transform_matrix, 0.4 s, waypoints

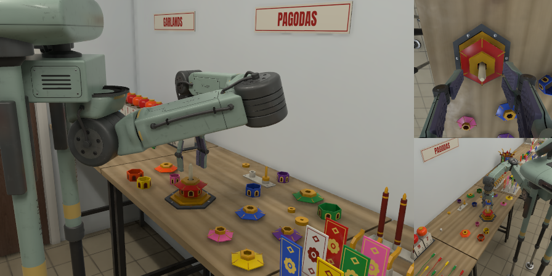R 433 259 118, 1 0 -100, 87 49 1, 61. Base. Camera 402 -844 507, 7 96 -27, 100 -7 1
matrix: -0.494 0.869 0.005 0.433 0.869 0.494 0.002 0.259 0.000 0.006 -1.000 0.118; gripper: 0.061
base: 0.000 0.000 0.000

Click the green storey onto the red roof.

matrix: -0.458 0.889 -0.002 0.470 0.889 0.458 -0.008 0.245 -0.006 -0.005 -1.000 0.142; gripper: 0.069
